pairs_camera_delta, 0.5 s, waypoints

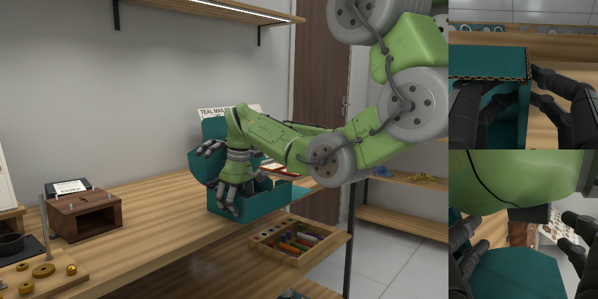R -42 56 905, -71 47 -53, -24 -86 -45, 92, tips 18 -56 147, 18 52 147, -18 52 147, -18 -52 147. L 28 168 893, -6 96 26, -70 15 -70, 3, tips 18 9 143, 18 -9 142, -18 -10 143, -18 9 142. Base. Camera 377, -1 -98 -20

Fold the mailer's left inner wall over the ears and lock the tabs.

R: position x=+0 y=+19 z=+4 rotation rx=-0.1 ry=+0.4 rz=-0.1 grip=-26 thumb thumb_x=+0 thumb_y=+12 thumb_z=+0 index index_x=+0 index_y=-12 index_z=+0 middle middle_x=+0 middle_y=-12 middle_z=+0 ring ring_x=+0 ring_y=+12 ring_z=+0 | L: position x=+1 y=+5 z=+0 rotation rx=-0.1 ry=+0.1 rz=-0.4 grip=-3 thumb thumb_x=+0 thumb_y=-21 thumb_z=-12 index index_x=+0 index_y=+31 index_z=-20 middle middle_x=+0 middle_y=+35 middle_z=-24 ring ring_x=+0 ring_y=-33 ring_z=-22 | base forward=+0 left=+0 turn_left=+0.0
